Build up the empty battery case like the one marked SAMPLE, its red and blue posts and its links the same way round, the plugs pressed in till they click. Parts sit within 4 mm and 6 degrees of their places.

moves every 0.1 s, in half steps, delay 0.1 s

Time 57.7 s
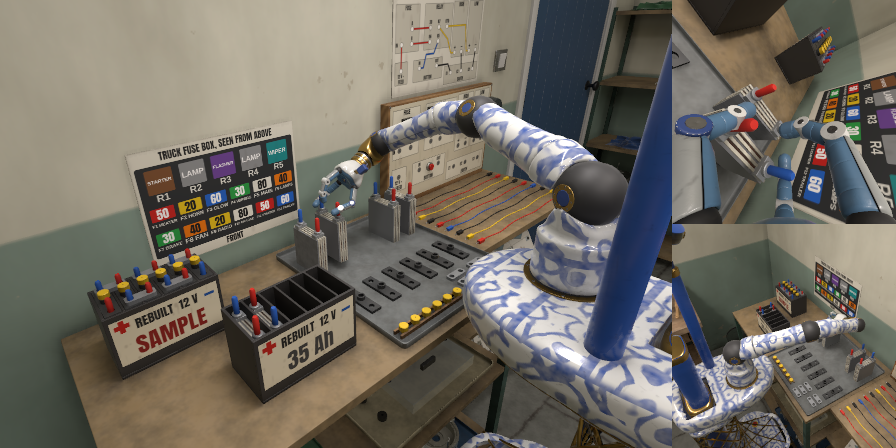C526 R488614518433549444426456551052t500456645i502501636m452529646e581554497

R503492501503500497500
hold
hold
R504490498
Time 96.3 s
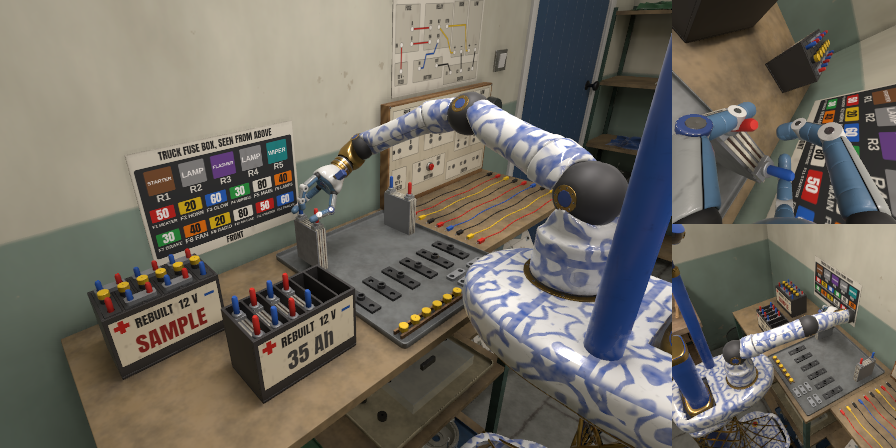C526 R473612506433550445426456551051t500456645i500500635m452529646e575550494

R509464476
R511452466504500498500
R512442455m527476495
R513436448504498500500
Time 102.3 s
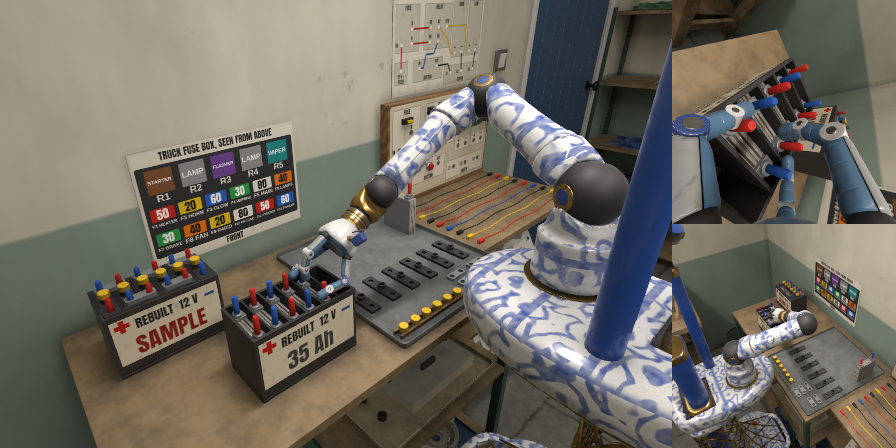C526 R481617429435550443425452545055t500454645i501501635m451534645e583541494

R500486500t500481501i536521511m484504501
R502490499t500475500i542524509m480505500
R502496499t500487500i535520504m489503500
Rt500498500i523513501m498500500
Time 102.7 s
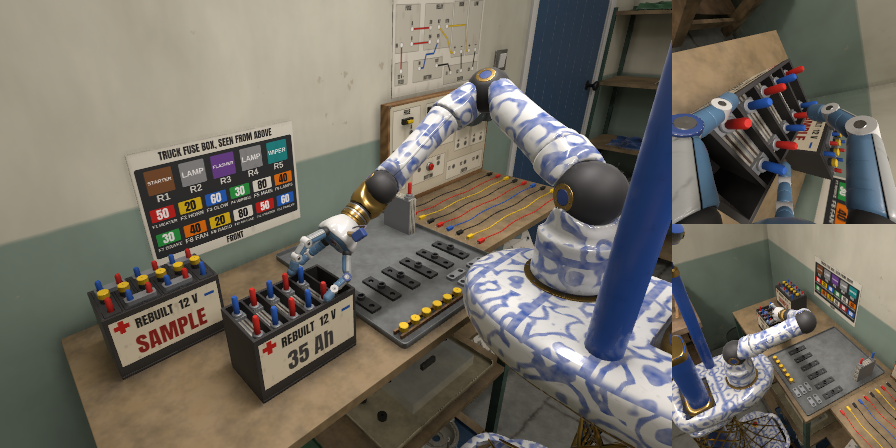C526 R481614429435550444424452545111t500432647i539523647m433539646e584538493

Rt500506500m505498500
Ri505503499m505497500
Rm504498500
R498500501m504498500
Ri501500500m504498500
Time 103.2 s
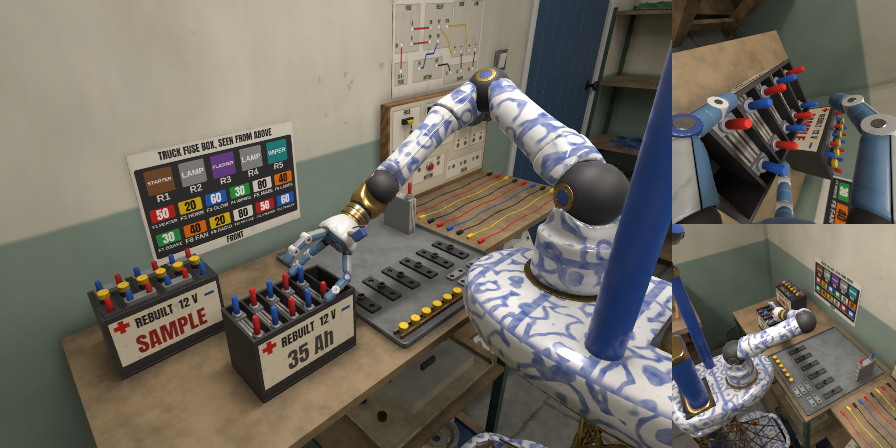C526 R481614429435550444424452545119t500435646i555532647m437537647e584538493

Rm504498500
Rm504498500
Rm504498500
Rm503498500
R501484502t500493500i506504500m495502500
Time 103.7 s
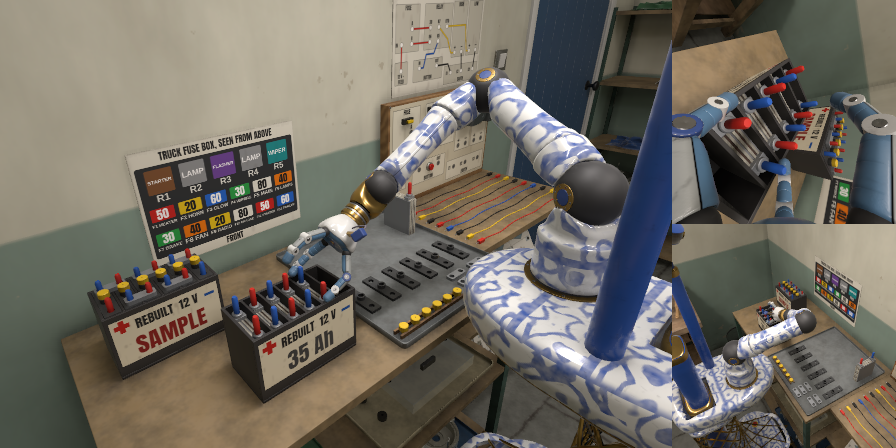C526 R481614429435550444424452545114t500436646i556532647m443533646e583538493

R501456502500502500500t500492500i507504500m494503500
R497438521499510498500
R492438554496526495500
R487452585493540494500
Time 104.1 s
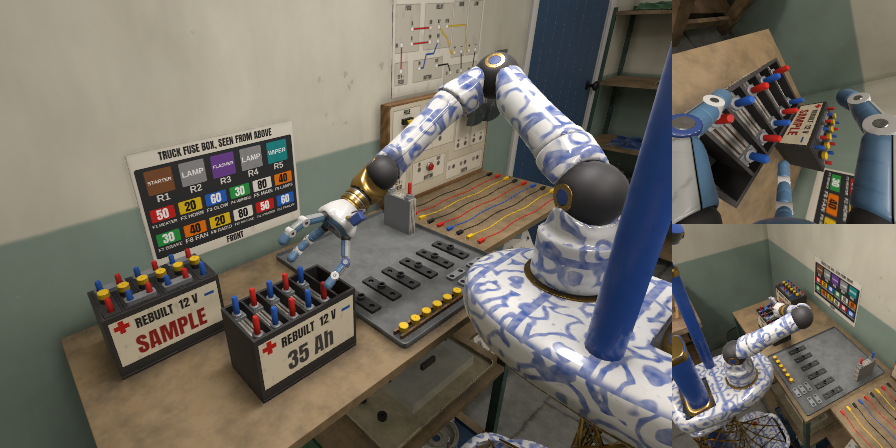C526 R480605433432551447427453550128t500428647i562536647m438536647e586530490

R486478603494548492500
R483494611493552490500
R484500613495552489500
R487502614497554488500
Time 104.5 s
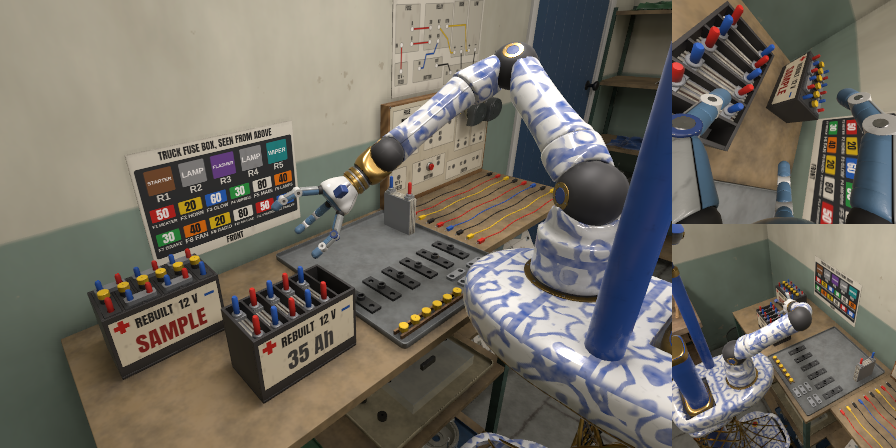C526 R476600456421554471446461575129t500428646i563536647m438536647e594526489

R491502614499556487500e511508506
R498502615499558487500
R505502617501560488500
R512500616504560489500
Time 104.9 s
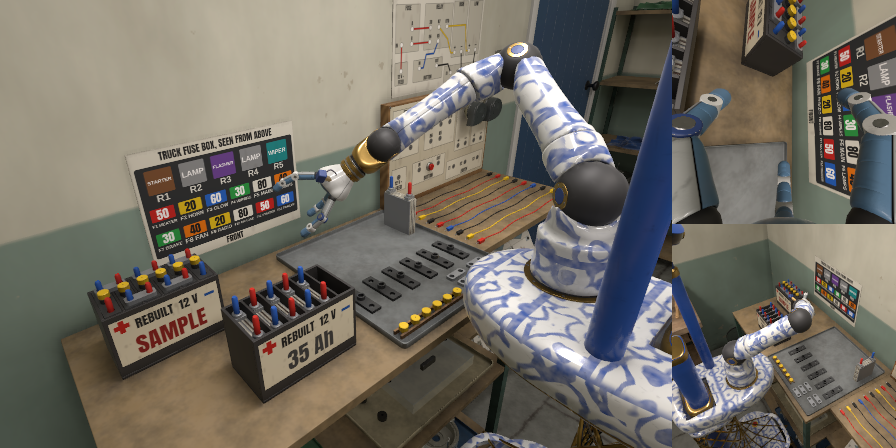C526 R475601482421561504479466592129t500428646i563536647m438536647e596526489

R519500612506562489500
R528500613508564488500
R537500609510566489500e474496492
R546502604511566491500e472502496
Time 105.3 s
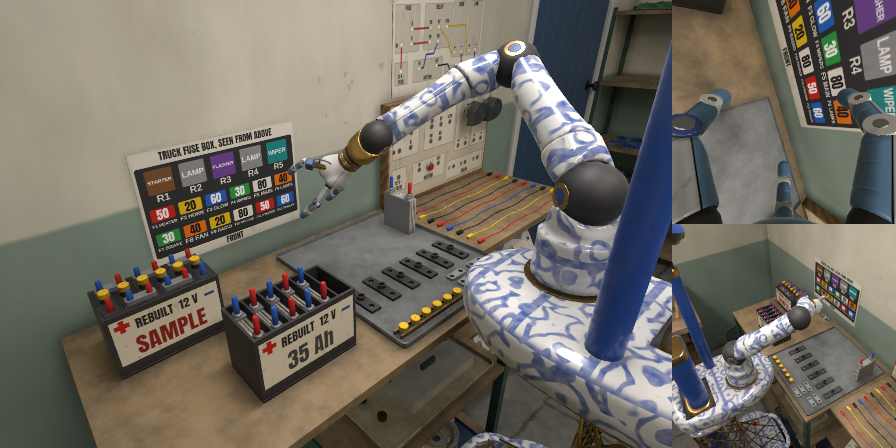C526 R479601505433566535513464592129t500428646i563536647m438536646e594525488

R554502603512566492500e469502495
R560500598515566493500e464502493
R569498592515566493500e464508494
R576498588514566496500e466514498
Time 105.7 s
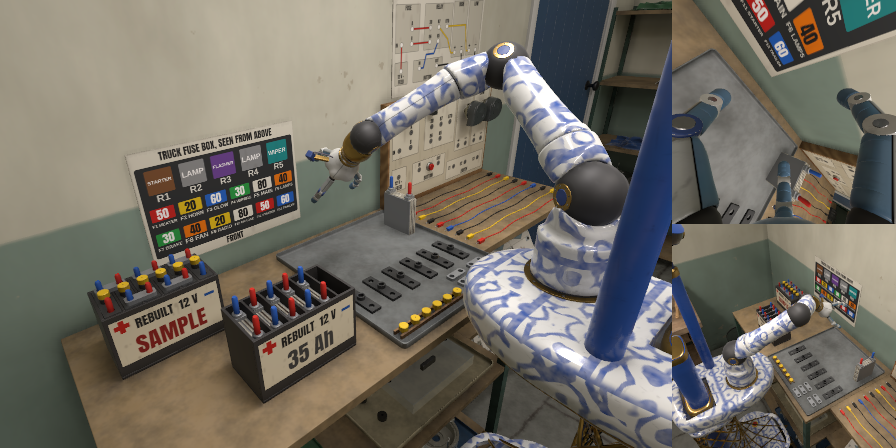C526 R494601531466564569556454569129t500428646i563536647m438536646e589525487

R582500581514566498500e470518503
R585500575514566498500e471522504
R590500571515564500500e475524507
R594500569514562502500e480528509
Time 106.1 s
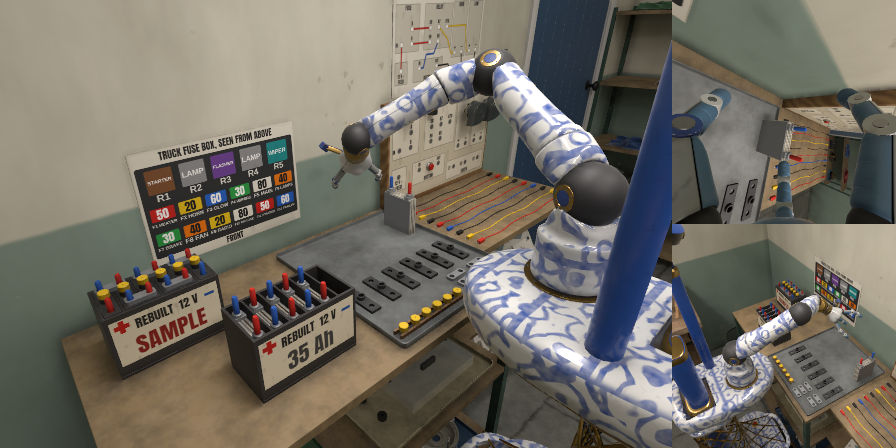C526 R513600549504557582581449531129t500428646i563536647m438536646e583528487

R594500569512562503500e482534513
R594500565511564504500e482538513
R594500565511564504500e481546515
R593504563509562505500
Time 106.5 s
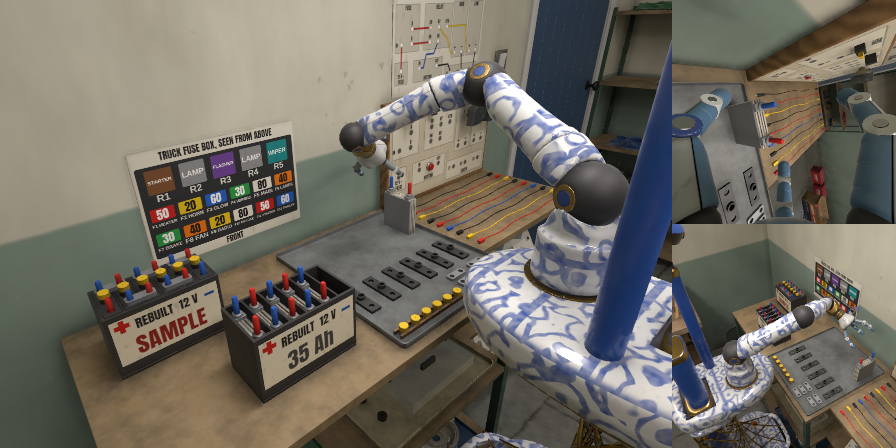C526 R534599563540551576587452487129t500428646i563536647m438536646e580534490

R590512562507560506500
R574524550506550504500
R547542529504530500500
R521542512502514499500
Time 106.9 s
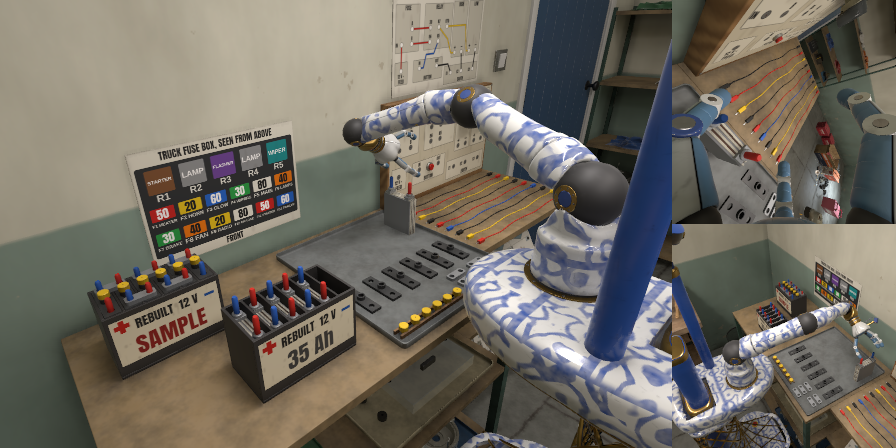C526 R553603574565550557576457451129t500428646i563536647m438536646e576547493

R506522504502504499500
R500506500
hold
hold
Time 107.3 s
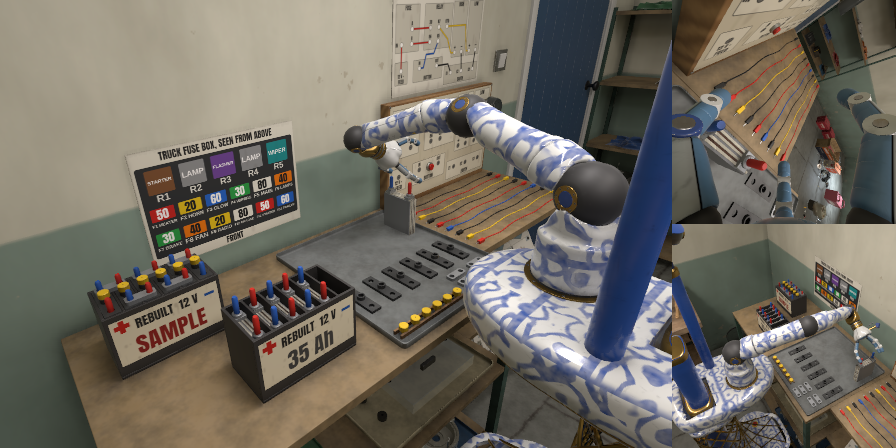C526 R554607575567549555574457448129t500428646i563536647m438536646e574552494

R495514503
R488528503498498501500
R488536503
R495536503500498500500
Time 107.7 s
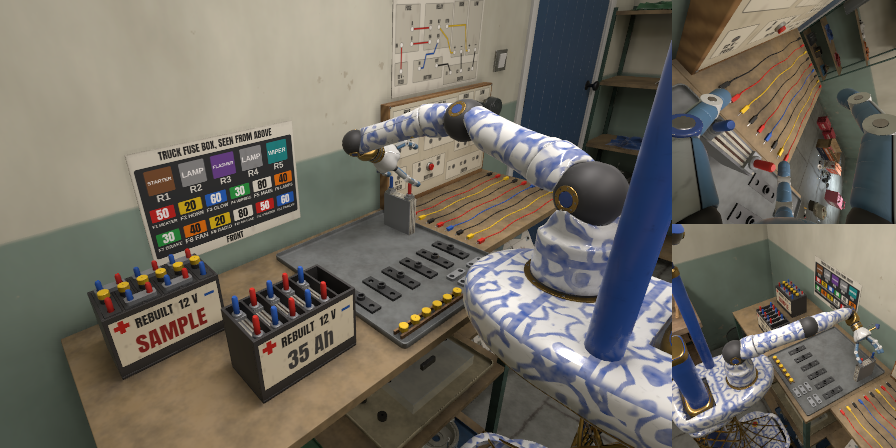C526 R552611576567550555575457449129t500428646i563536647m438536646e573555494

R498532501
R499528498
R500516500
R500506500
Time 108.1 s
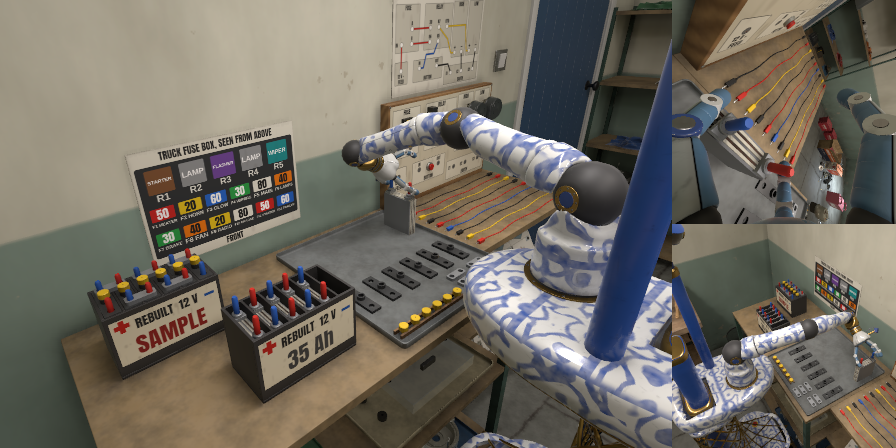C526 R552618576566550556575457450129t500428646i563536647m438536646e571559494

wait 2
Rt500505500i498499500m503499500
Rt500511500i493496500m508496500
Rt500513500i490494500m511494500
Ri490494500m511494500
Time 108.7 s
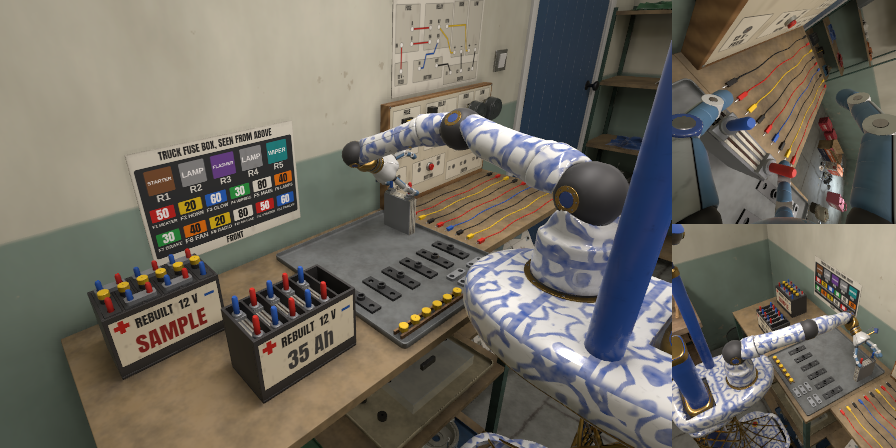C526 R552618576566550556575457450122t500432647i561535647m440535647e571560494

Rt500505500i490494500m511494500
Rt500503500i490494500m499500500
Rt500504500i490494500
Rt500506500i490494500
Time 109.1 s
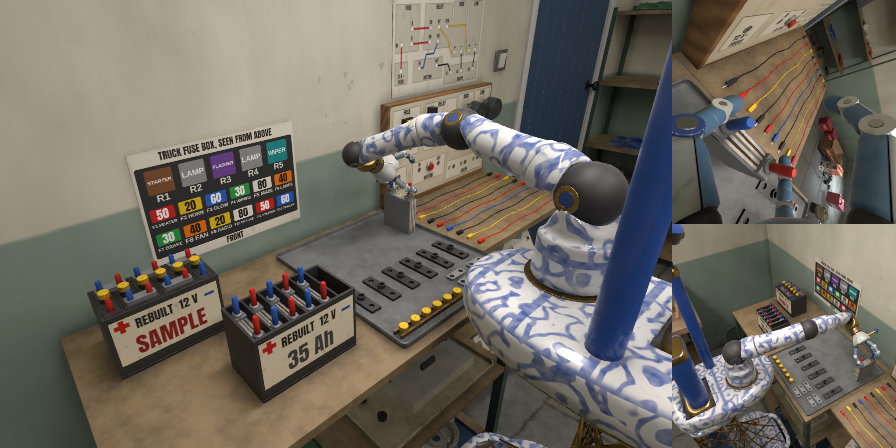C526 R552618576566550556575457450101t500441647i550529647m449530646e571560494

Rt500508500i490494500
Rt500508500i490494500
Rt500507500i489494500
Rt500494500i489494500
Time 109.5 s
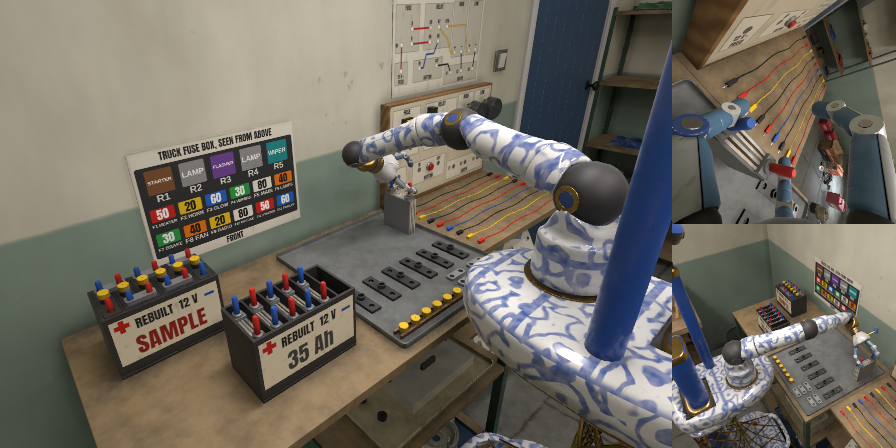C526 R552618576566550556575457450088t500449647i537521647m446532646e571560494

Ri489494500
Ri489494500
Rt500502500i498499500m502498501
Rt500513499i491495495m514491500
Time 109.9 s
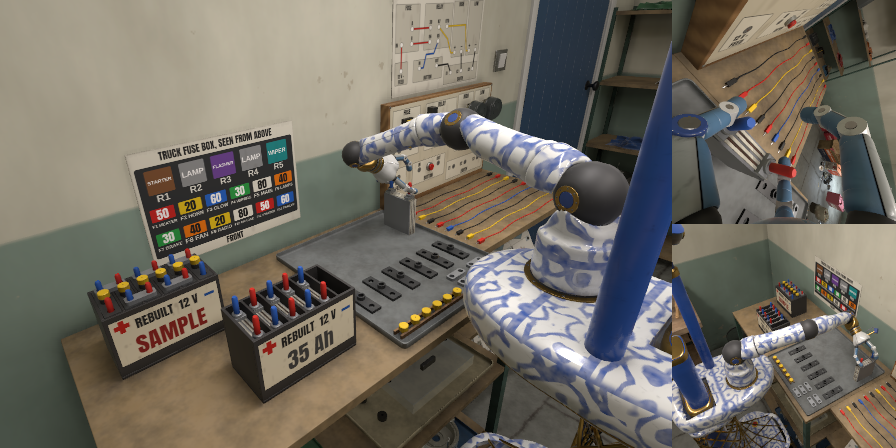C526 R552618576566550556575457450082t500444647i524514647m446532646e571560494

Rt500523497i482490489m527484498
Rt500527495i476486485m534480494
Ri483490490m529480495
Rt500526494i488493494m528476493
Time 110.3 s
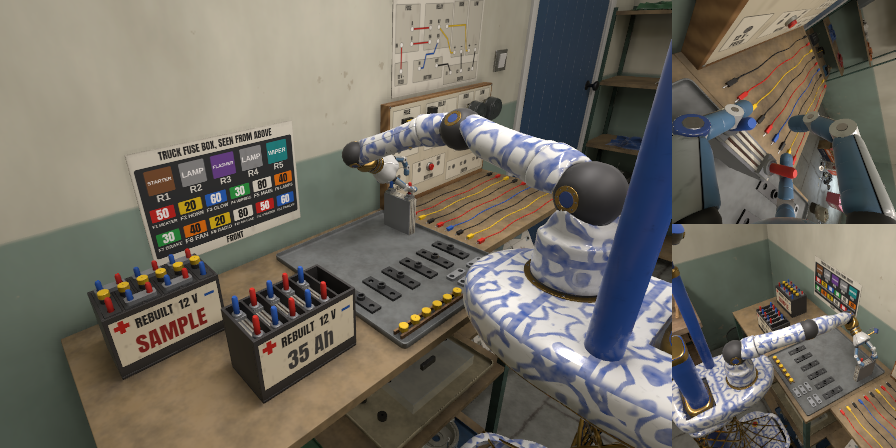C526 R552619576566550556575457450058t500453646i508505638m456531646e571560494

Ri496498500m526474494
Rt500524495
hold
R499492498m525473494
R499490498
R501486497
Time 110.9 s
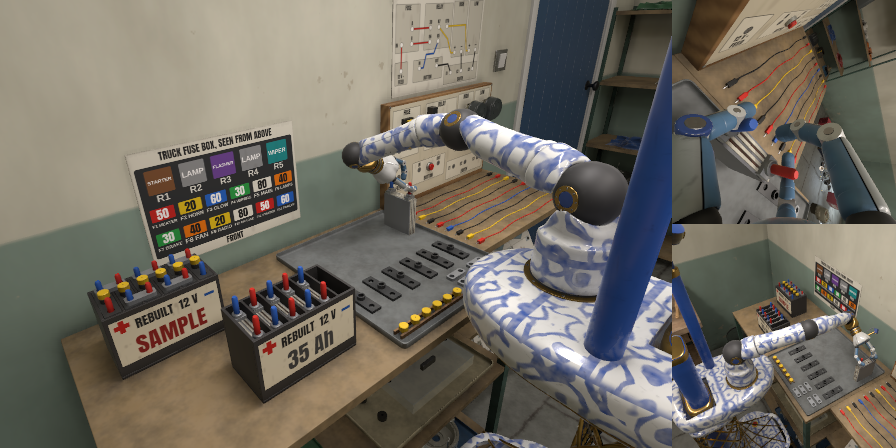C526 R552619576566549556575457450050t500456645i498499634m457531645e571560494

R501484497m525472494
R499482498
R499480498498500501500
R499478498
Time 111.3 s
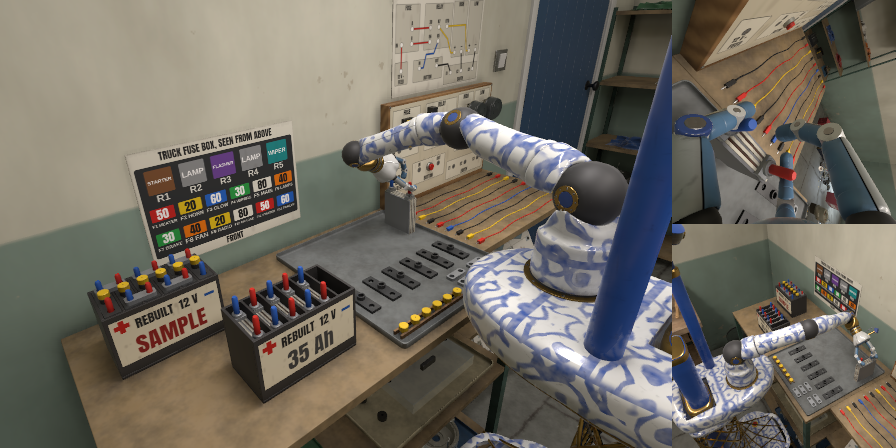C526 R552617576567549556575457450050t500455646i498499634m456529645e571559494

R498472496
R498470496
R500474496
R500484496
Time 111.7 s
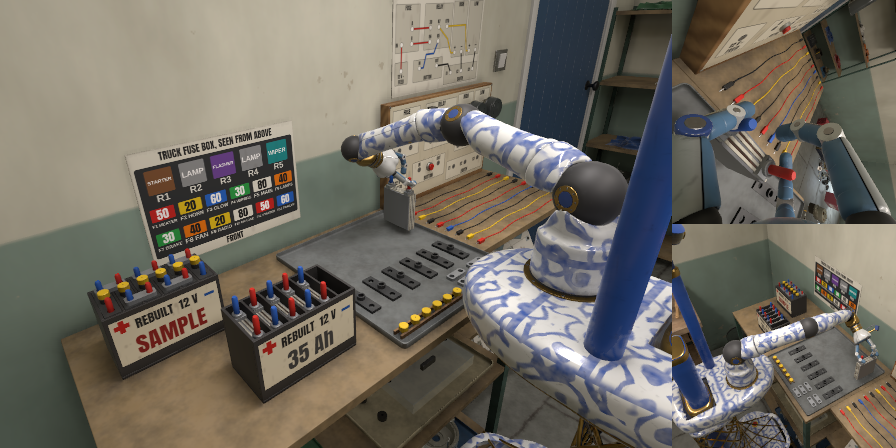C526 R552613576567549556575456450051t500455646i498499634m456529645e571557493

Rm525473494
R499492498497500503500
hold
hold
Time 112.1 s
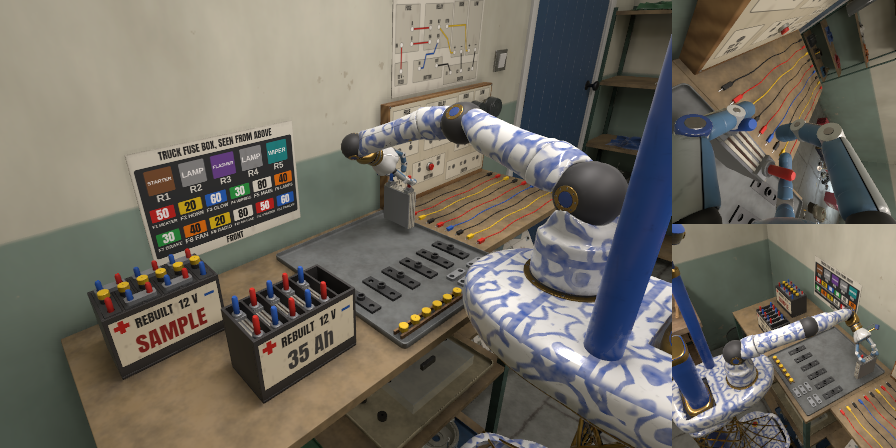C526 R552612576566549556575456450051t500455646i498499634m455528645e572556494

R500490496
R498486496498498501500
R497480495498494501500
R495476494498490501500
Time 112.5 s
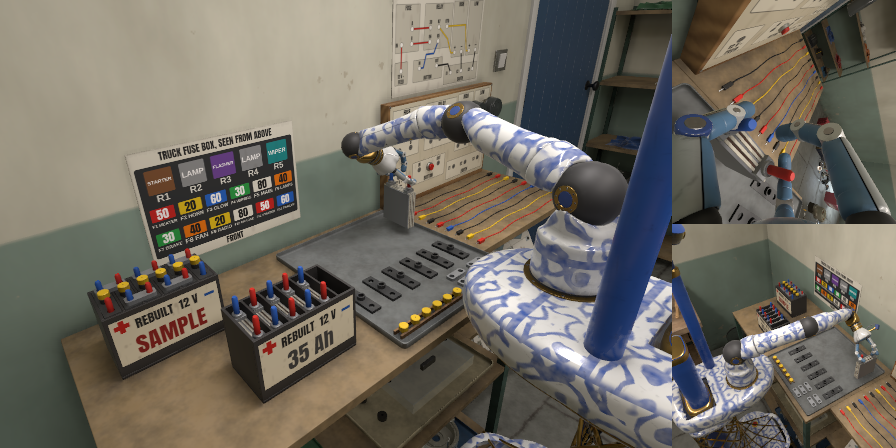C526 R552611576566550556575456451051t500455646i498499634m454528645e572555494

R494466492498486501500
R490456492498482501500
R487446491498476501500
R483440488498472501500e542442496
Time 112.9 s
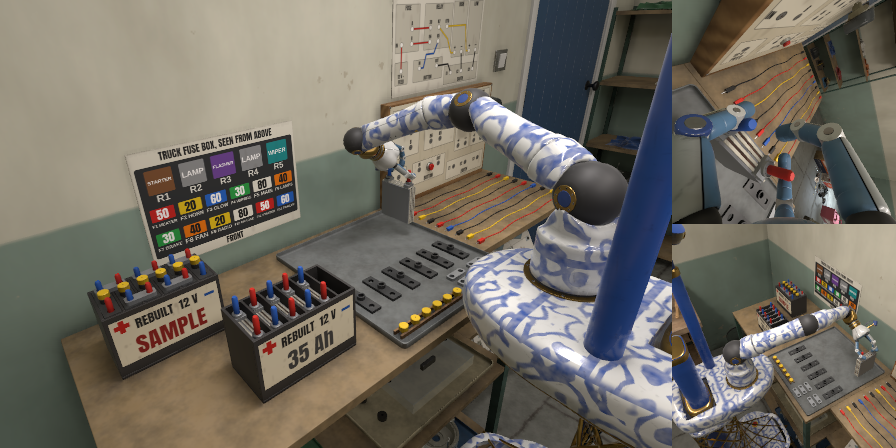C526 R550606575560549563580456459051t500455646i498499634m454527645e576547493

R482436484498468501500e548440493
R479438483498464501500e547436487
R475442479498464501500e542436481
R471446476496464502500e538440478
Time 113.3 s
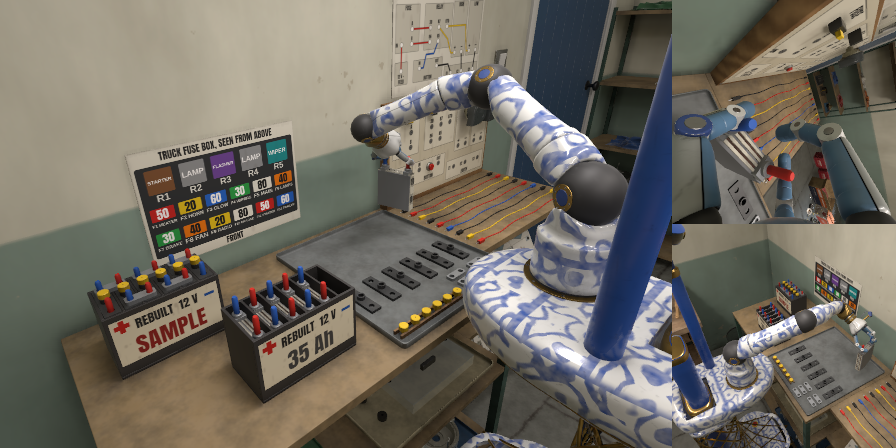C526 R545594573544548576587455479051t500455646i498499634m454527645e586534492

R469456475496464502500
R468462473498462501500
R466468469498462501500
R464472466498464501500
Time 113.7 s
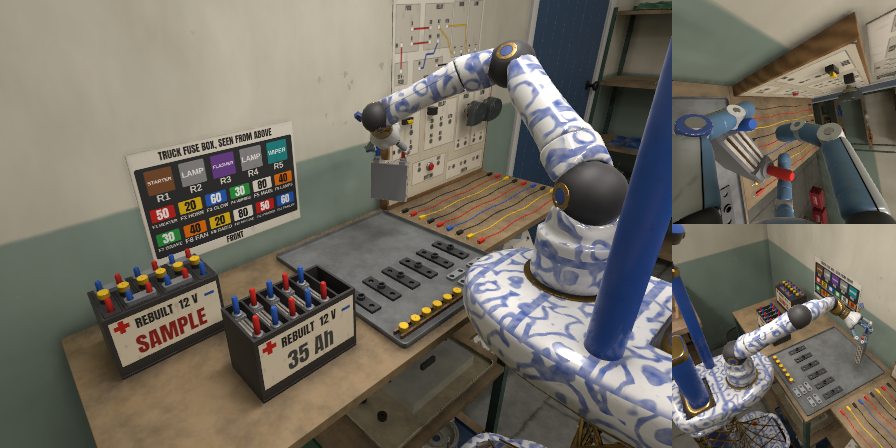C526 R538586569521548585589455504051t500455646i498499634m454527645e594523487

R464476464496464502500
R464478464496462502500
R465478461498462501500
R466480459497462499500e531480486
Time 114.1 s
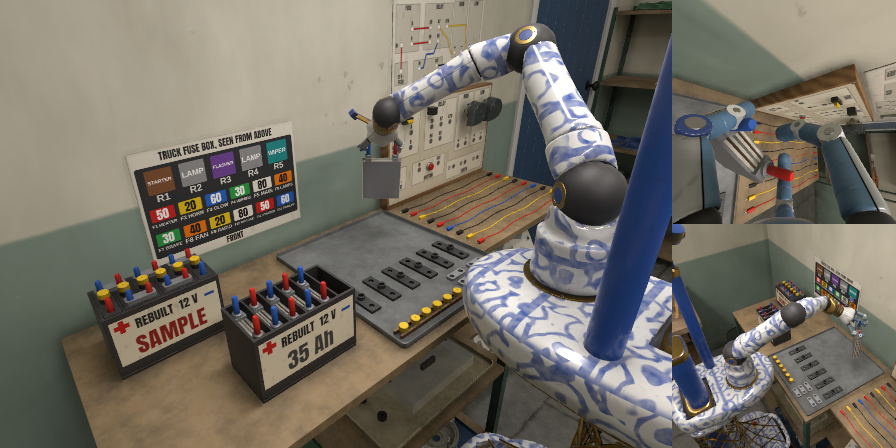C526 R529582562496548587585455529051t500455646i498499634m453527645e600516483

R466482456497462499500
R468482455498462501500
R468482451498462501500
R469482448497462499500
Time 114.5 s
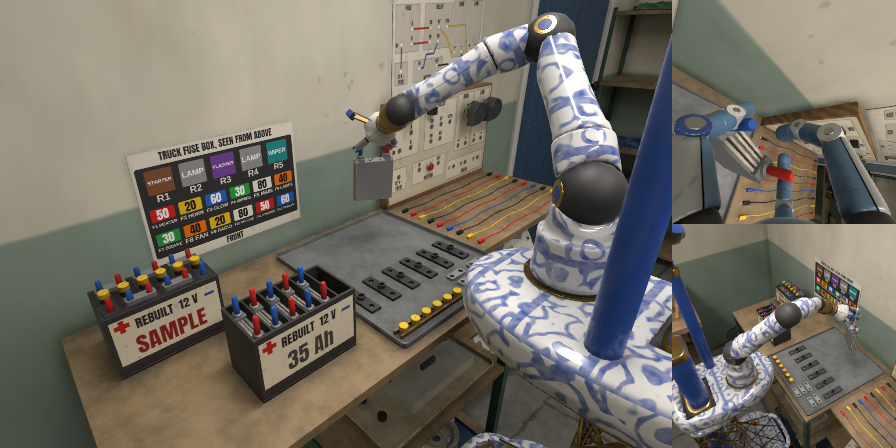C526 R520579553472548583573455551051t500455646i498499634m453527645e607512479

R470484444497462499500m528476494
R472486440497464499500e527492487
R474488439497464499500e528494489
R475488437498462501500e525494486
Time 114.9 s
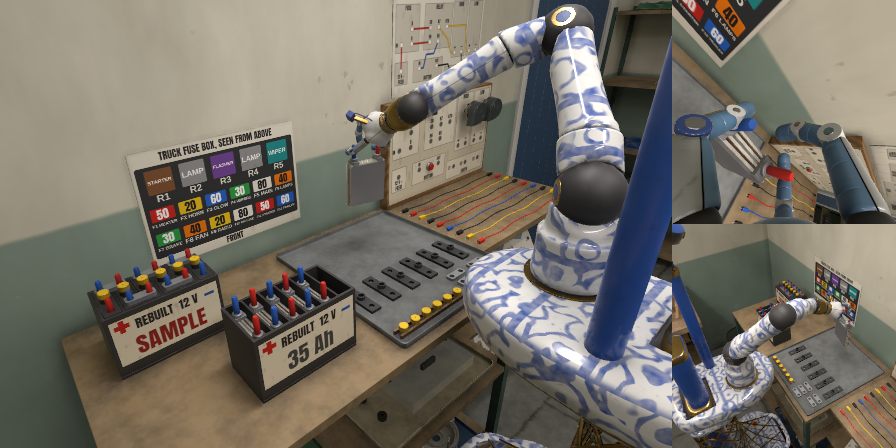C526 R513577541450548572556454569051t500455646i498499634m454527645e613509476

R477488431498462501500e522494485
R477490427497462499500
R479490426499462498500
R480492423499460498500
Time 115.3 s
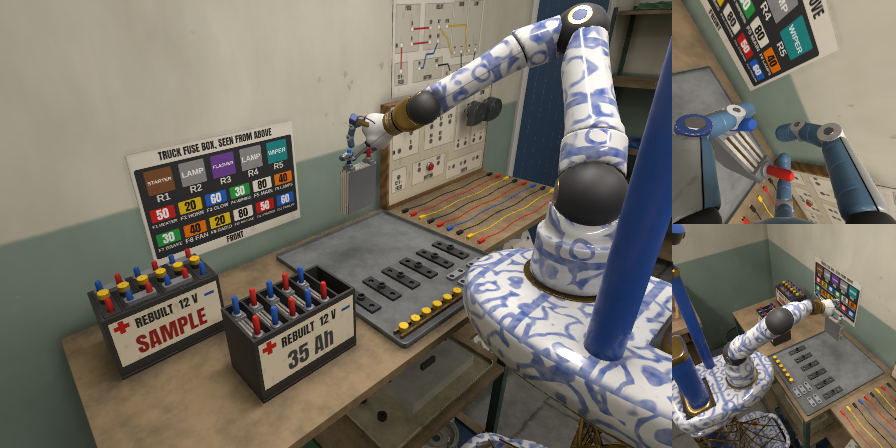C526 R506576526432548555535455582051t500455646i498499634m454527645e620509475

R481494421497462499500
R483494420497462499500
R482494418499462498500
R484494417499462498500
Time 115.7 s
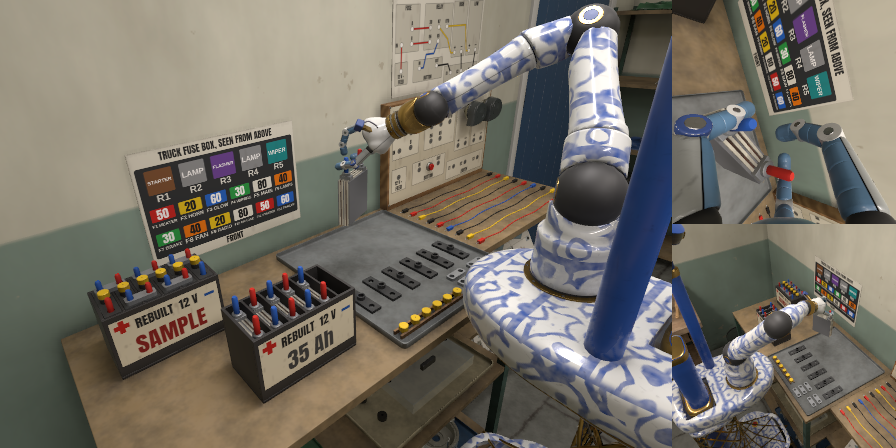C526 R501576508419548534510455589051t500455646i498499634m454527645e624510474

R483494415497462499500
R483494415499462498500
R483494415500460500500
R483494415500460500500
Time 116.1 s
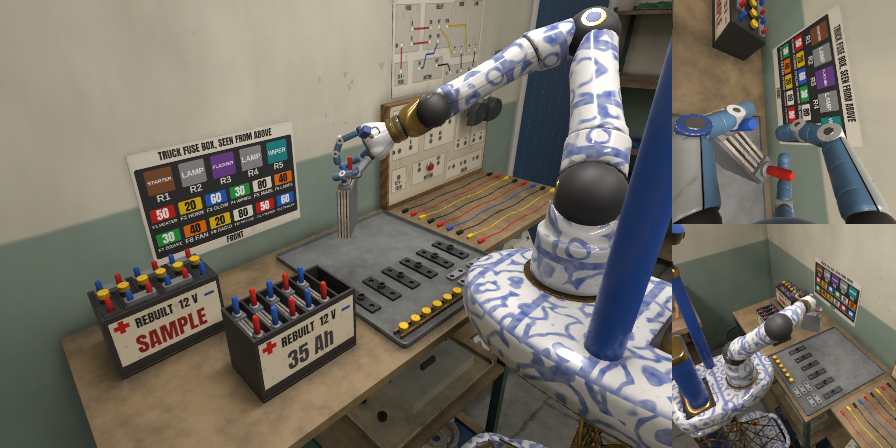C526 R497576489413548511485454588051t500455646i498499634m454527645e625511475

R486494416499462498500
R486492416499462498500
R486492418499462498500
R487494420499462498500
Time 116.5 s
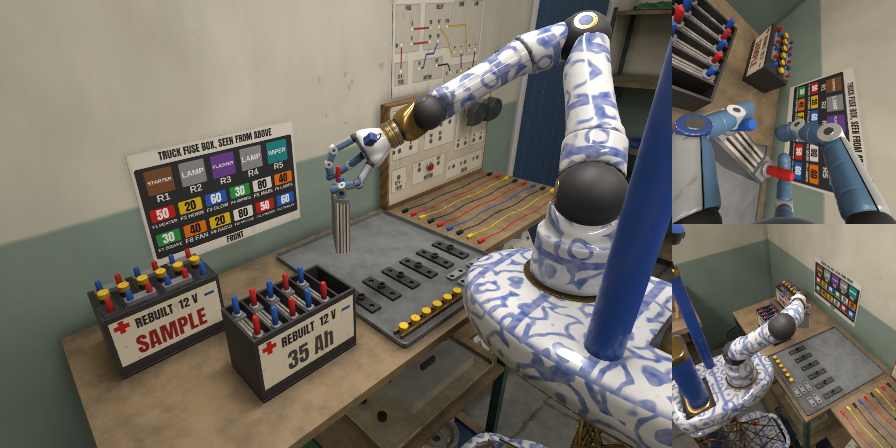C526 R493576470413548485461454580051t500455646i498499634m454527645e621513478

R487494420501462497500
R486492423501464497500
R488492426502466499500e451490494
R490494436500470500500e455490494
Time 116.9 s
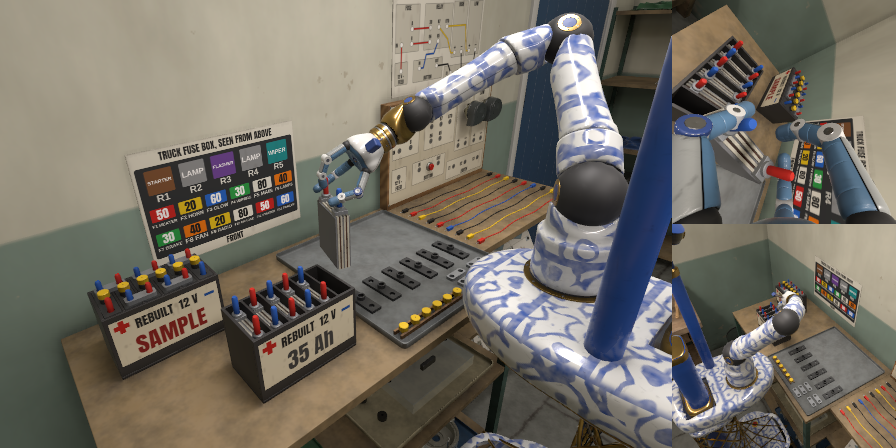C526 R490577454420548465442454568051t500455646i498499634m454527645e614513480

R493494446500474500500e460494494
R495494456502478499500e466496494
R497492469502486499500e474494492
R499492478501490497500e483492492
